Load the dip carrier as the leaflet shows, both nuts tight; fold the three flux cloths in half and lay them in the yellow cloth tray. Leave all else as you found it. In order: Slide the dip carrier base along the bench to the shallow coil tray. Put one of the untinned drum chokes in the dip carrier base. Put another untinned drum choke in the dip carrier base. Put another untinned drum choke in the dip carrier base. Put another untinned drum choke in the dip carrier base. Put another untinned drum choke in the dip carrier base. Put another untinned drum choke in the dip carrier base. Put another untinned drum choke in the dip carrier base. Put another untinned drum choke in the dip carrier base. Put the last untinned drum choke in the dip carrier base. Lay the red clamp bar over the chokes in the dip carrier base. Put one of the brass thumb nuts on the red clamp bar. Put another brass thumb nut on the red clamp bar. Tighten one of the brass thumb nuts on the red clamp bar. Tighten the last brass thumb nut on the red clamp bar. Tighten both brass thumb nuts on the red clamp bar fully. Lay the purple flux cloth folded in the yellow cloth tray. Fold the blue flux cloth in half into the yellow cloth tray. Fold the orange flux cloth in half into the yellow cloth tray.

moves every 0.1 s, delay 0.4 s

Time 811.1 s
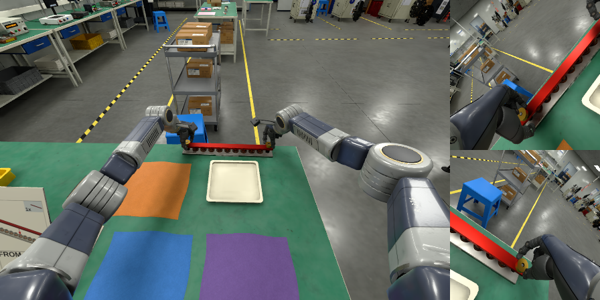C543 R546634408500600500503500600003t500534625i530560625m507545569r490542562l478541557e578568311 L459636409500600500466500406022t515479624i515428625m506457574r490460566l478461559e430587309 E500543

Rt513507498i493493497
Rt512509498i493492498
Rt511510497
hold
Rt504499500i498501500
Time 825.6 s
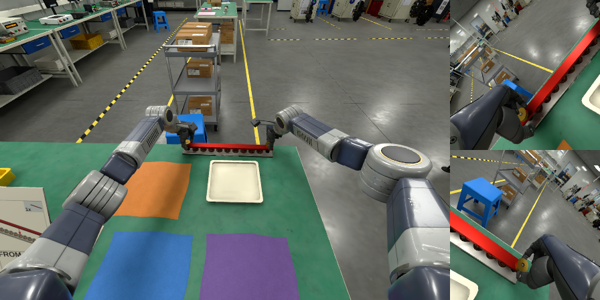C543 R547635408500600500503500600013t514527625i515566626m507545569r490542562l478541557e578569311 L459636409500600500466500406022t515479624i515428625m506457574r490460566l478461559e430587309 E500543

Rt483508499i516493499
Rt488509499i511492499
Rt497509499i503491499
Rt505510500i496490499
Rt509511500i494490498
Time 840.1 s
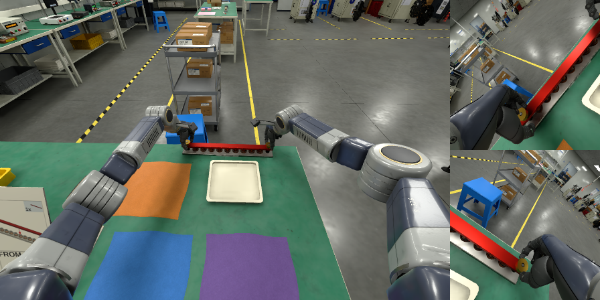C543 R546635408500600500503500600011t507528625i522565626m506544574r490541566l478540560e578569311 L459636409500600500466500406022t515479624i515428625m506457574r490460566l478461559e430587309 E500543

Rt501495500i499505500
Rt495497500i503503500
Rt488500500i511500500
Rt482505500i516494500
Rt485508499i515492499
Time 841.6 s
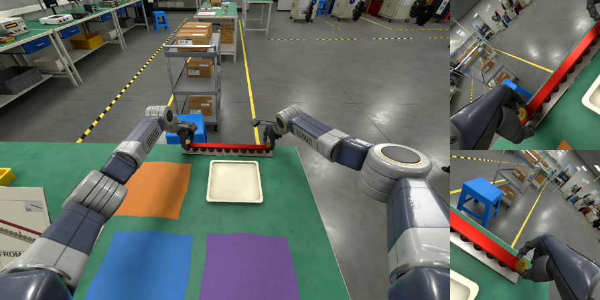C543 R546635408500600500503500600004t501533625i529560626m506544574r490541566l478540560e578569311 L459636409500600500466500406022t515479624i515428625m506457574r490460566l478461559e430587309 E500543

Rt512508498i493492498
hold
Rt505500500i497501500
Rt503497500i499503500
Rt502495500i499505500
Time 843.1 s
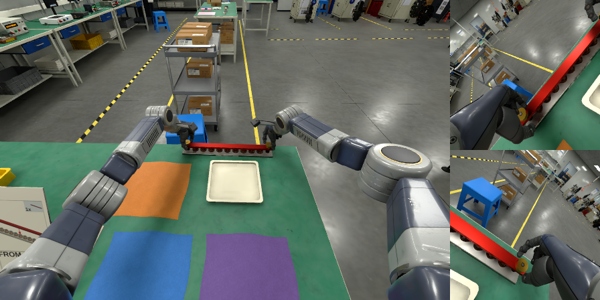C543 R546635408500600500503500600010t498529625i532564626m506544574r490541566l478540560e578569311 L459636409500600500466500406022t515479624i515428625m506457574r490460566l478461559e430587309 E500543

Rt510505499i495494497
Rt511505498i494494497
Rt512505498i492494497
Rt513506498i492494498
Rt512508498i492492498
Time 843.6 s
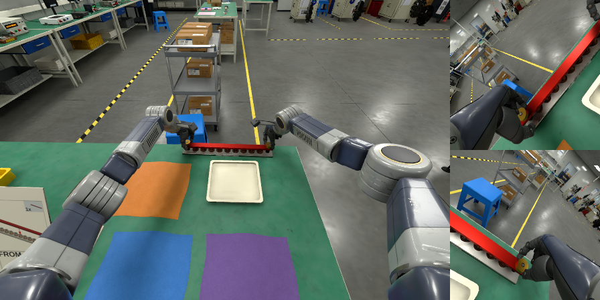C543 R546635408500600500503500600004t501533625i529561626m506544574r490541566l478540560e578569311 L459636409500600500466500406022t515479624i515428625m506457574r490460566l478461559e430587309 E500543

Rt511509498
hold
Rt503498500i498502500
Rt502495500i499505500
Rt500495499
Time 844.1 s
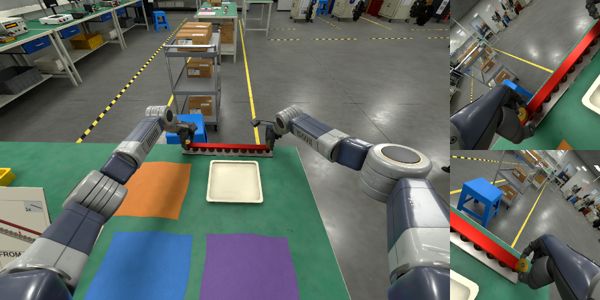C543 R546635408500600500503500600012t511528625i519566626m506544574r490541566l478540560e578569311 L459636409500600500466500406022t515479624i515428625m506457574r490460566l478461559e430587309 E500543

Rt494497499i505503499
Rt486502500i512498500
Rt482507500i516494500
Rt486509500i513491500
Rt495509500i505491499
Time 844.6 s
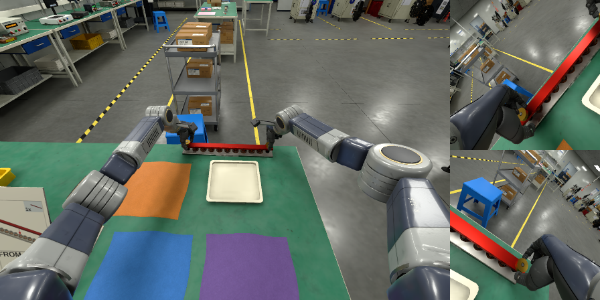C543 R546635408500600500503500600019t517523625i515570626m506544574r490541566l478540560e578569311 L459636409500600500466500406022t515479624i515428625m506457574r490460566l478461559e430587309 E500543

Rt504510500i497490498
Rt509511500i494490498
Rt509506500
Ri495493498
Rt509505499i494494497
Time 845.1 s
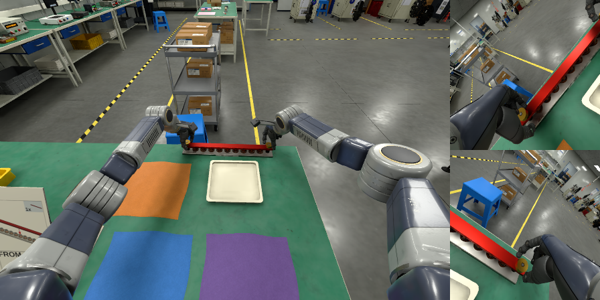C543 R546635408500600500503500600008t497530625i533562626m506544574r490541566l478540560e578569311 L459636409500600500466500406022t515479624i515428625m506457574r490460566l478461559e430587309 E500543

Rt510505499i493494497
Rt511505498i492495497
Rt512506498i492494498
Rt512507498i492493498
Rt511509498i494491498
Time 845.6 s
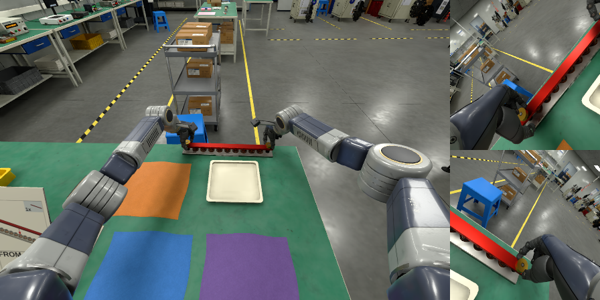C543 R546635408500600500503500600005t502533625i529561626m506544574r490541566l478540560e578569311 L459636409500600500466500406022t515479624i515428625m506457574r490460566l478461559e430587309 E500543

Rt510510498
Rt505499500i498501500
Rt503496500i499504500
Rt501495499i499505499
Rt496496499i502503499
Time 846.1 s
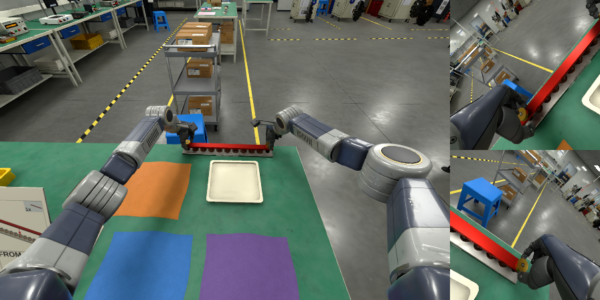C543 R546635408500600500503500600013t512527625i517566626m506544574r490541566l478540560e578569311 L459636409500600500466500406022t515479624i515428625m506457574r490460566l478461559e430587309 E500543

Rt489500500i509500500
R500500499t483505500i515495500
Rt483508500i515492500
Rt491509500i508492500
Rt501510500i500491499
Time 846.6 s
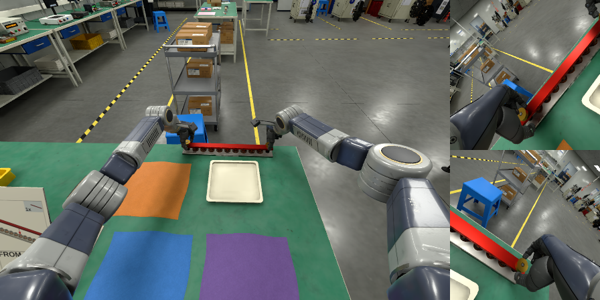C543 R546635408500600500503500600020t516523625i515570625m506544574r490541566l478540560e578569311 L459636409500600500466500406022t515479624i515428625m506457574r490460566l478461559e430587309 E500543

Rt508511500i495490498
Rt508510499i494490497
Rt508506500i495493498
Rt509505500i495494498
Rt510505499i494494498
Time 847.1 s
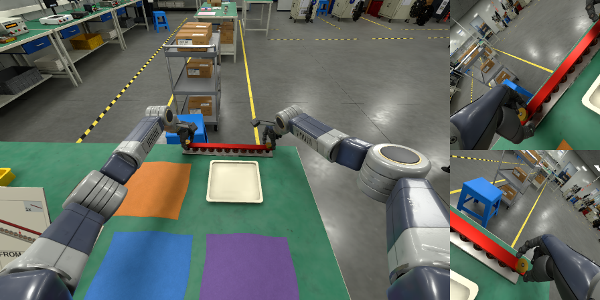C543 R546635408500600500503500600006t498532625i532561626m506544574r490541566l478540560e578569311 L459636409500600500466500406022t515479624i515428625m506457574r490460566l478461559e430587309 E500543

Rt511505499i493495498
Rt512505498i492494497
Rt512507498i492494497
Rt512508497i493492497
Rt511510498
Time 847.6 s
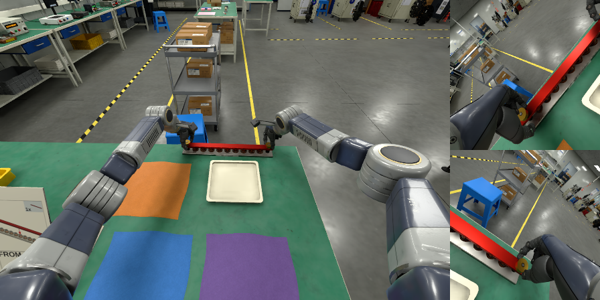C543 R546635408500600500503500600006t502532625i528561626m506544574r490541566l478540560e578569311 L459636409500600500466500406022t515479624i515428625m506457574r490460566l478461559e430587309 E500543

Rt509511497i498491498
R499498498t504498499i499503500
Rt502496499i499506500
Rt499496500i500505500
Rt492498500i506502500
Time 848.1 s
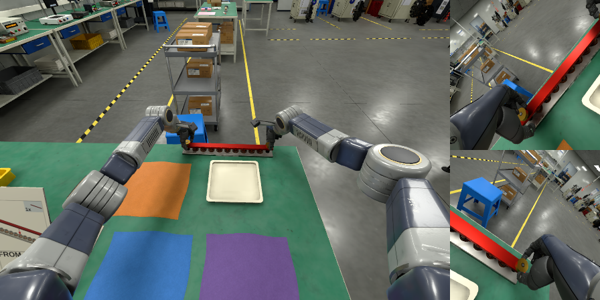C543 R547635408500600500503500600013t513526625i516566626m506544574r490541566l478540560e578569311 L459636409500600500466500406022t515479624i515428625m506457574r490460566l478461559e430587309 E500543

Rt485503500i513497500
Rt482507500i516493500
Rt488509500i512492500
Rt497510500i503491499
Rt505511499i496490498
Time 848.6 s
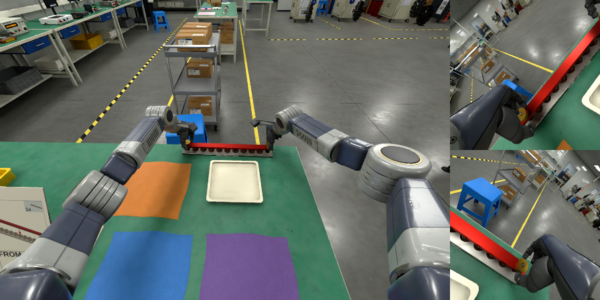C543 R546635408500600500503500600020t514522625i516571626m506544574r490541566l478540560e578569311 L459636409500600500466500406022t515479624i515428625m506457574r490460566l478461559e430587309 E500543

Rt509511500i494489498
Rt509506500i495493498
Rt509505500
Rt510505499i494494497
Rt511505499i493494498
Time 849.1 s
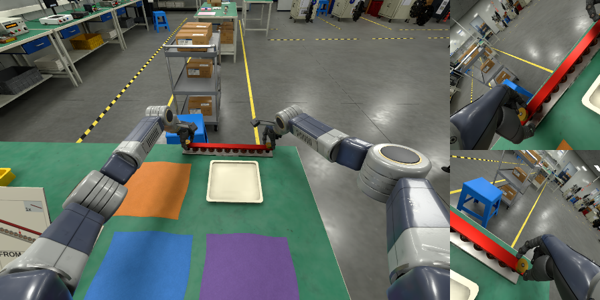C543 R546635408500600500503500600004t499533625i531560625m506544574r490541566l478540560e578569311 L459636409500600500466500406022t515479624i515428625m506457574r490460566l478461559e430587309 E500543

Rt512506498i492494497
Rt512507498i492494498
Rt512508497i493493497
Rt510509497i494491497
Rt508510498i497491498
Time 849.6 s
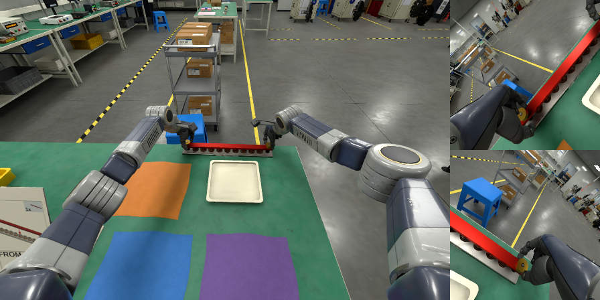C543 R546635408500600500503500600008t503531625i527562626m506544574r490541566l478540560e578569311 L459636409500600500466500406022t515479624i515428625m506457574r490460566l478461559e430587309 E500543

Rt503499500i498502500
Rt502496500i499505500
Rt501495500i499505500
Rt496496500i504503500
Rt488500500i511499500
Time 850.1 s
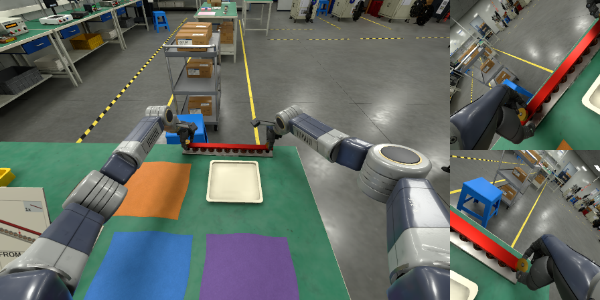C543 R546635408500600500503500600013t515527625i515566626m506544574r490541566l478540560e578569311 L459636409500600500466500406022t515479624i515428625m506457574r490460566l478461559e430587309 E500543

Rt482506500i516495500
Rt484509500i514492500
Rt493509499i507492499
Rt503510500i499490499
Rt508511500i494489498
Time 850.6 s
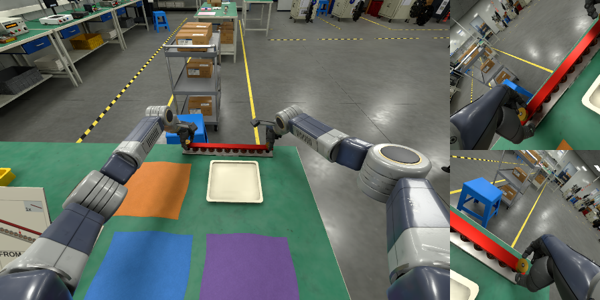C543 R546635408500600500503500600020t512522625i519570626m506544574r490541566l478540560e578569311 L459636409500600500466500406022t515479624i515428625m506457574r490460566l478461559e430587309 E500543

Rt509507500
Rt508505500i495494498
Rt509504499i495495498
Rt510504499i494495498
Rt511505498i493495497
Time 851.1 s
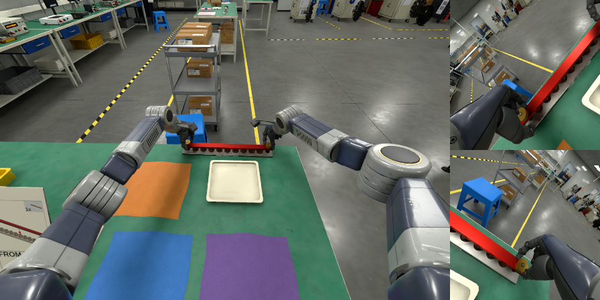C543 R546635408500600500503500600003t500534625i531559625m506544574r490541566l478540560e578569311 L459636409500600500466500406022t515479624i515428625m506457574r490460566l478461559e430587309 E500543

Rt511506498i492495497
Rt511507498i492494498
R500499498t511508498i493493498
Rt510509498
Rt505499500i497501500
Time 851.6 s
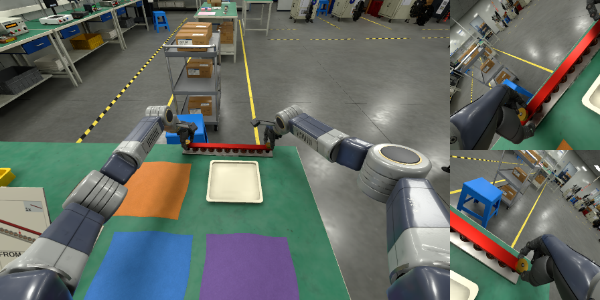C543 R546635408500600500503500600008t505530625i526562626m506544574r490541566l478540560e578569311 L459636409500600500466500406022t515479624i515428625m506457574r490460566l478461559e430587309 E500543

Rt503497500i499504500
Rt502495499i499506500
Rt498496500i501504500
Rt490499500i508501500
Rt484504500i515496500
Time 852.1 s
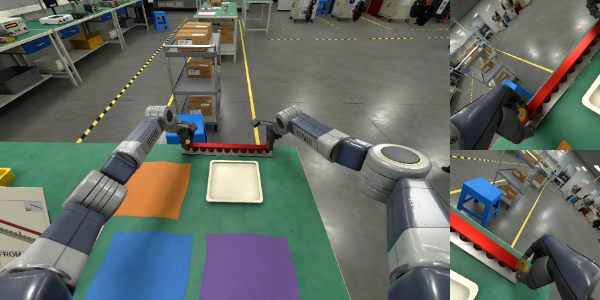C543 R546635408500600500503500600013t515527625i515566626m506544574r490541566l478540560e578569311 L459636409500600500466500406022t515479624i515428625m506457574r490460566l478461559e430587309 E500543

Rt483508500i516492500
Rt490509499i510492499
Rt499510500i501491499
Rt506511500i495490498
Rt508510500i493490498
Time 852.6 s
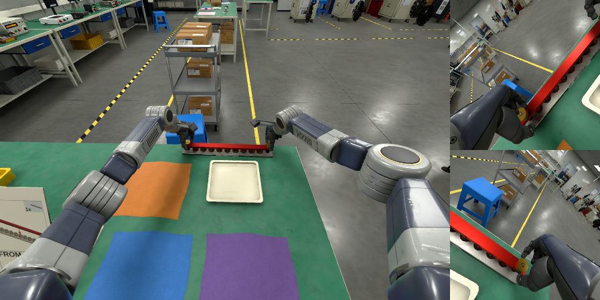C543 R546635408500600500503500600019t507523625i523570626m506544574r490541566l478540560e578569311 L459636409500600500466500406022t515479624i515428625m506457574r490460566l478461559e430587309 E500543

Rt508505500i495493498
Rt508505500i495494498
Rt510504499i495495498
Rt511504499i494495498
Rt512505498i493495497
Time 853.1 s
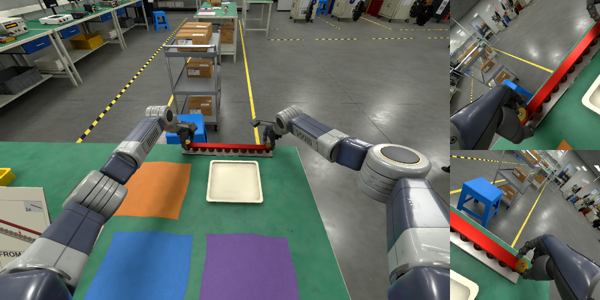C543 R546635408500600500503500600003t500534625i530560626m506544574r490541566l478540560e578569311 L459636409500600500466500406022t515479624i515428625m506457574r490460566l478461559e430587309 E500543

Rt512506498i492494497
Rt512508497i493493497
Rt511509498i495492498
Ri497491498
Rt504498500i497502500
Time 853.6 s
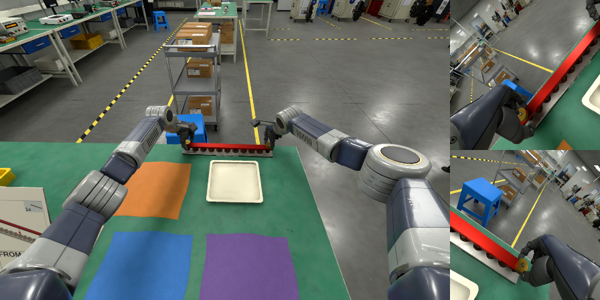C543 R546635408500600500503500600009t505530625i524563626m506544574r490541566l478540560e578569311 L459636409500600500466500406022t515479624i515428625m506457574r490460566l478461559e430587309 E500543

Rt502495500i498505500
Rt500495500
Rt493497500i505503500
Rt486502500i512499500
Rt483507500i517494500
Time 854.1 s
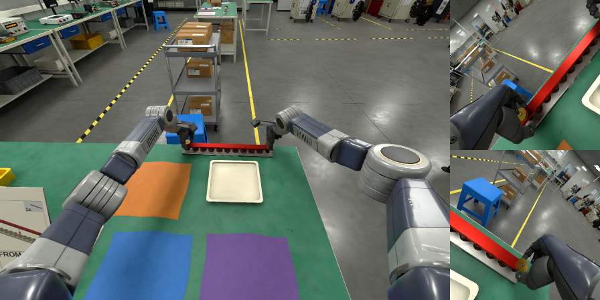C543 R546635408500600500503500600014t516527625i515566626m506544574r490541566l478540560e578569311 L459636409500600500466500406022t515479624i515428625m506457574r490460566l478461559e430587309 E500543

Rt487509500i513492500
Rt495509499i505491499
Rt503511499i497490498
Rt508511499i494489497
Rt509506500i495492498
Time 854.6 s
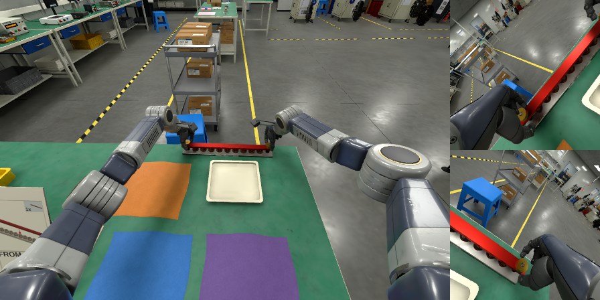C543 R546635408500600500503500600017t504524625i526569626m506544574r490541566l478540560e578569311 L459636409500600500466500406022t515479624i515428625m506457574r490460566l478461559e430587309 E500543

Rt509505500i495493498
Rt509505500i494494498
Rt510505499i493495498
Rt512505499i493495498
Rt513506498i493494497
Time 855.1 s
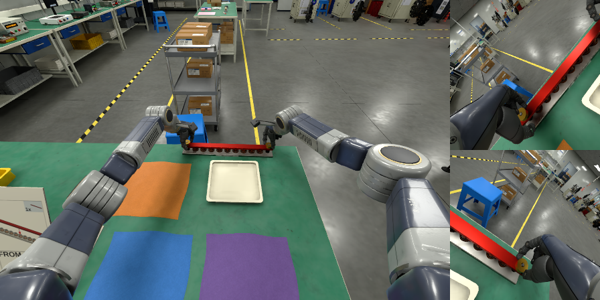C543 R546635408500600500503500600003t500534625i530560625m506544574r490541566l478540560e578569311 L459636409500600500466500406022t515479624i515428625m506457574r490460566l478461559e430587309 E500543

Rt513507497i493493497
Rt511509497i493492497
Rt509510498
Rt504500500i497501500
Rt503497500i499504501
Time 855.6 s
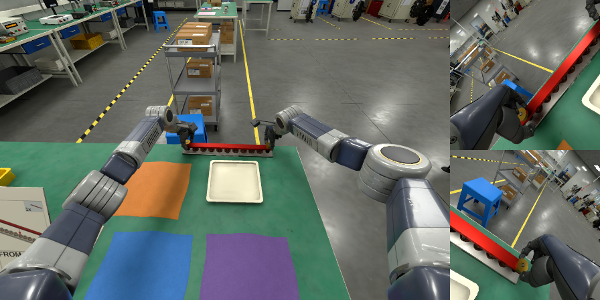C543 R546635408500600500503500600011t507529625i523564626m506544574r490541566l478540560e578569311 L459636409500600500466500406022t515479624i515428625m506457574r490460566l478461559e430587309 E500543

Rt502496500i499505501
Rt497496500i502504500
Rt489499500i510500500
Rt483504500i516496500
Rt483508500i515492500
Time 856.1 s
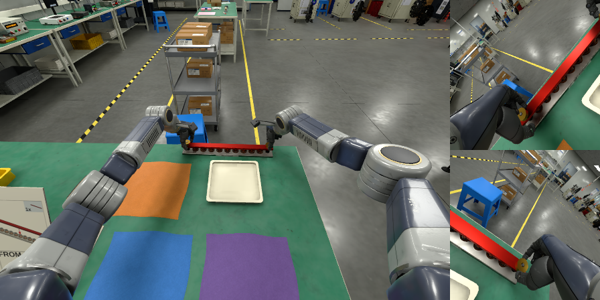C543 R546635408500600500503500600015t516526625i515568626m506544574r490541566l478540560e578569311 L459636409500600500466500406022t515479624i515428625m506457574r490460566l478461559e430587309 E500543

Rt491509499i508492499
Rt501511499i500491498
Rt507511500i494489498
Rt508510500i494490498
Rt509505500i495493498
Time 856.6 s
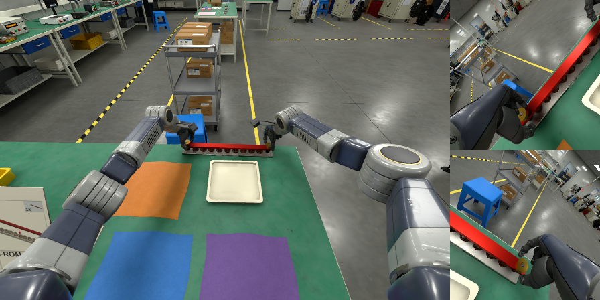C543 R546635408500600500503500600015t500526625i530567626m506544574r490541566l478540560e578569311 L459636409500600500466500406022t515479624i515428625m506457574r490460566l478461559e430587309 E500543

Ri495494498
Rt510505499i494494497
Rt511505498i493495497
Rt512505498i492494497
Rt513506498i492494498
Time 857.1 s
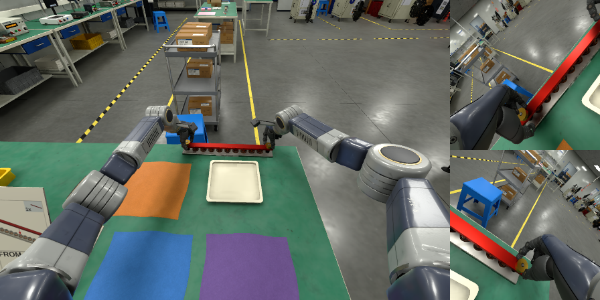C543 R546635408500600500503500600004t500534625i530560626m506544574r490541566l478540560e578569311 L459636409500600500466500406022t515479624i515428625m506457574r490460566l478461559e430587309 E500543

Rt512508498i493493498
R500499498t511509498
Ri498491498
Rt505497500i498503500
Rt504494500i498506500
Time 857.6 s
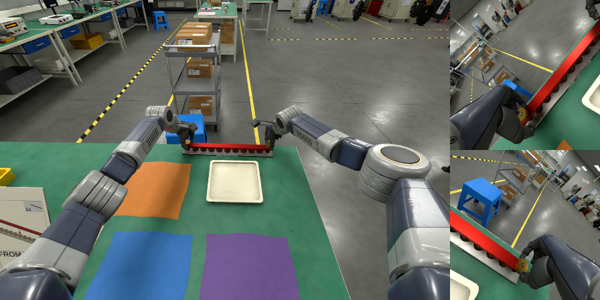C543 R546635408500600500503500600011t508528625i521564626m506544574r490541566l478540560e578569311 L459636409500600500466500406022t515479624i515428625m506457574r490460566l478461559e430587309 E500543

Rt501495500i500505500
Rt492497500i506502500
Rt485503500i513497500
Rt482507500i516493500
Rt488509500i511492500
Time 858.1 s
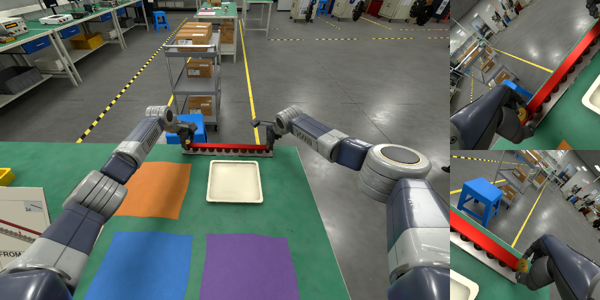C543 R546635408500600500503500600016t516525625i515568626m506544574r490541566l478540560e578569311 L459636409500600500466500406022t515479624i515428625m506457574r490460566l478461559e430587309 E500543

Rt497510500i503491499
Rt506511499i497490498
Rt509511499i494490497
Rt508505500i495493498
Rt508504500i495494498
